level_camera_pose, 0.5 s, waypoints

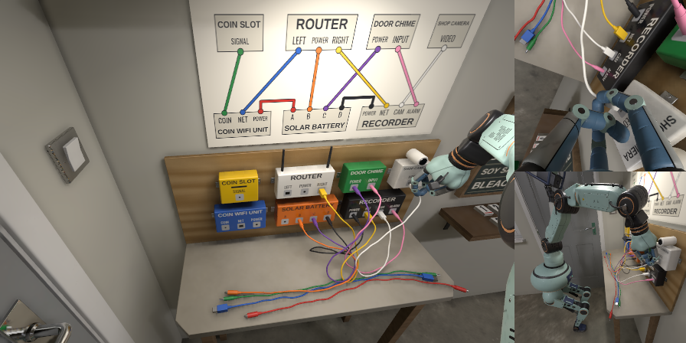R 491 445 545, -10 94 33, -14 -34 93, 11, tips 0 28 100, 7 -1 143, -6 -1 143. Base. Head -8 34. Camera 1428, 0 56 83, 100 0 0
R623611386490594533486466593011t500500500i500500500m500500500 B500500500 E500500

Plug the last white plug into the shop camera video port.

R623608387490589545491454588018i482502492m517501490 B499500500 E500501
